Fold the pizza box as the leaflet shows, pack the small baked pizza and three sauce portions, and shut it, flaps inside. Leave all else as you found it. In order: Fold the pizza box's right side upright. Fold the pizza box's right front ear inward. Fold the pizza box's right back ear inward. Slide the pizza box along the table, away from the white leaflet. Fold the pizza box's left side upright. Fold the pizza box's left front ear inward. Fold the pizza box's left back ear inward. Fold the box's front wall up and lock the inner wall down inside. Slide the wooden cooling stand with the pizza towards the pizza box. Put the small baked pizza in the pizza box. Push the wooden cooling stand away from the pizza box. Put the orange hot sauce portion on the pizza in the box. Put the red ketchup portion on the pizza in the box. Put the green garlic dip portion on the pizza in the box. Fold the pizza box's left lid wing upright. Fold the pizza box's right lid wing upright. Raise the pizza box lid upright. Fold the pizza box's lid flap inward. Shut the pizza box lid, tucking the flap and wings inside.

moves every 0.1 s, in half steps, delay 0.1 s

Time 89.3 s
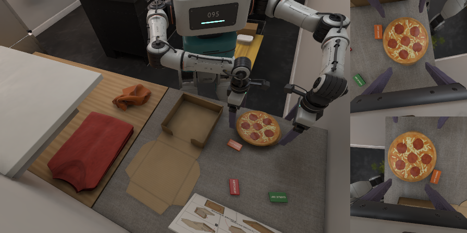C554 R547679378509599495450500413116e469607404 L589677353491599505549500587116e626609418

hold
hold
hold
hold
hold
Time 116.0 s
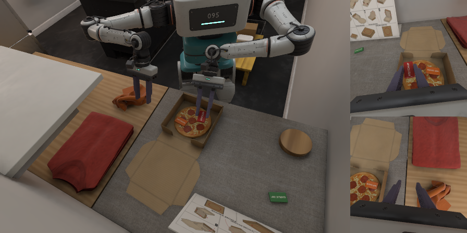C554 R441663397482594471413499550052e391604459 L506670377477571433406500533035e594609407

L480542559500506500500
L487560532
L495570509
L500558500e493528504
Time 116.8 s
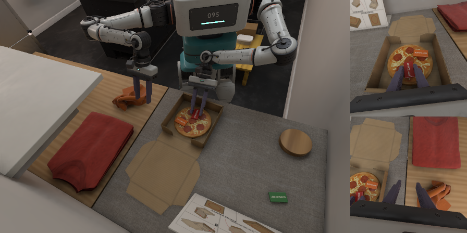C554 R441663397482594471413499550052e391604459 L501687390473570434407500537035e586619408

hold
L501502498500500500516
hold
L501500498
hold
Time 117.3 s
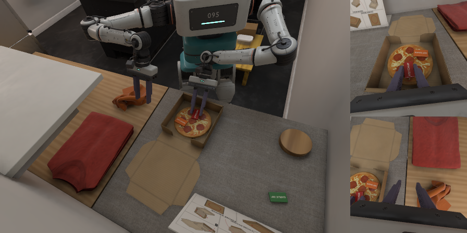C554 R441663397482594471413499550052e391604459 L501687390473570434407500537038e586619408

hold
hold
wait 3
L500496500
L500488500
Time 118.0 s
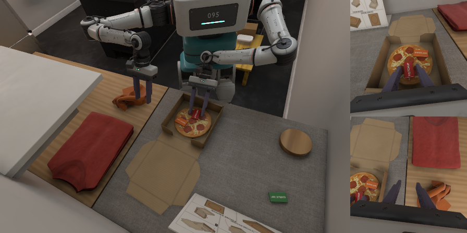C554 R441663397482594471413499550052e391604459 L501687390473570434407500537050e586619408

L500468500
L500456500
L499470502
hold
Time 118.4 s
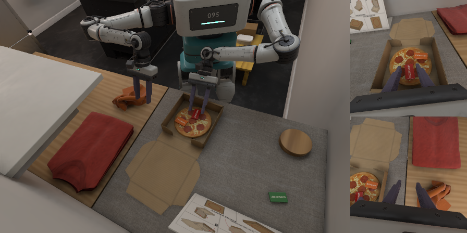C554 R441663397482594471413499550052e391604459 L501681390473570434407500537051e587616407

hold
hold
L508474486500498500527e513476497
L522450466
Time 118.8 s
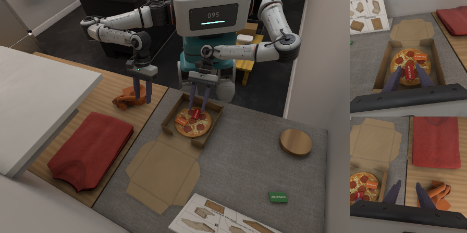C554 R441663397482594471413499550052e391604459 L501679390474571434407500537051e587616407

L540460445500494500500
L553486425500492500500
L558496416500492500500e564486509
L560496417500492500500e557486511
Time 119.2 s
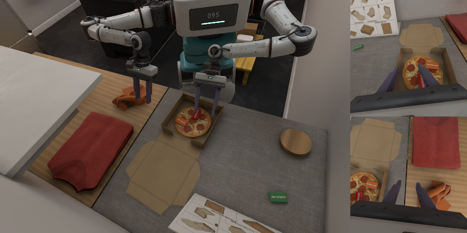C554 R441663397482594471413499550052e391604459 L511672376477571433405500533076e597610408

R500500500 L559498419500492500500e551490512
L560498417500492500500e544494512
L560496417500490500500e538494512
L559496419500490500500e530498510
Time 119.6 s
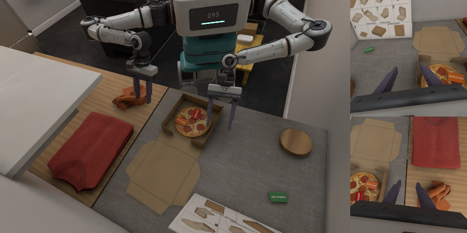C554 R441662397482594471413499550052e391604459 L524672357481571432404500526078e609607410

L560498417498492499500e526498509
L560498417500492500500e520494510
L559498419500492500500
L557496418498492499500
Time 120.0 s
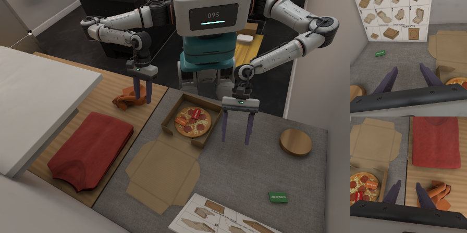C554 R441663397482594471413499550052e391604459 L538671339486571431402500520078e615606413

L557496418500492500500
L559496419500490500500e498500499
L559496419498490499500e487500494
L557498418498492499500e481502493
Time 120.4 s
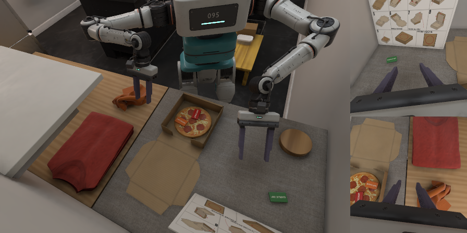C554 R441662397482594471413499550052e391604459 L551670320491571430401500513078e616607413

L557498418500492500500
L559498419500492500500
L556508424498492499500
L547526432498492499500
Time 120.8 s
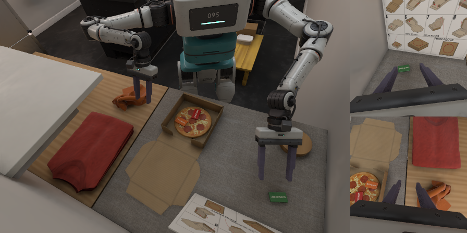C554 R441663397482594471413499550052e391604459 L564670302495571430400500507078e610609411

L529550456
L511568482500498500500
L501548496
hold
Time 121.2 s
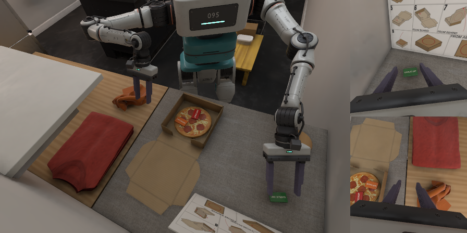C554 R441663397482594471413499550052e391604459 L570682294497571430400500504078e601617409

hold
hold
L499522498500502500500
L495542496500504500500
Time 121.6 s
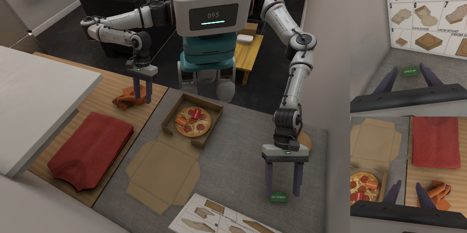C554 R441663397482594471413499550052e391604459 L570682294497571429400500504078e601618409

L495542496
L496528499
L500514500
L500504500
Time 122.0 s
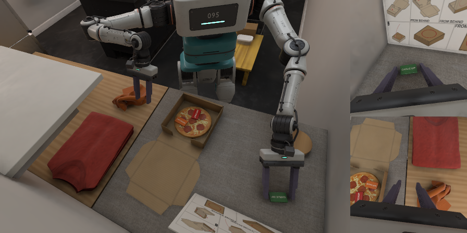C554 R441663397482594471413499550052e391604459 L569690293496571430400500506078e597623409

hold
L498500499500502500500
hold
L500500500
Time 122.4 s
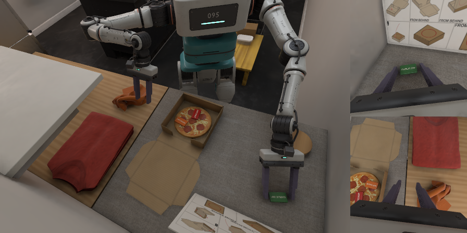C554 R441663397482594471413499550052e391604459 L569691293495571429400500507078e597623409

L500500500500500500479
hold
hold
hold
hold
